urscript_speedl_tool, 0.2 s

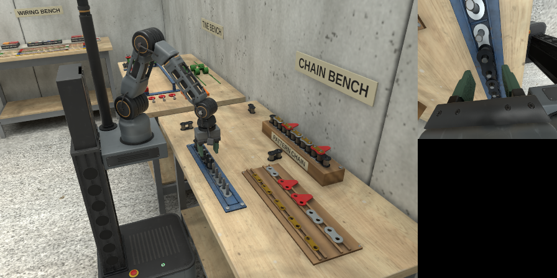R -29 688 1175, 0 100 -1, -95 0 -30, 53. Base. Camera 770, -2 47 88, 100 4 0

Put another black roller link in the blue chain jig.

speedl(in_tool([-0.152, -0.021, -0.057, 0.02, -0.01, 0.46]), a=5)
rq_move(110)
set_base([0.000, 0.000, 0.00])
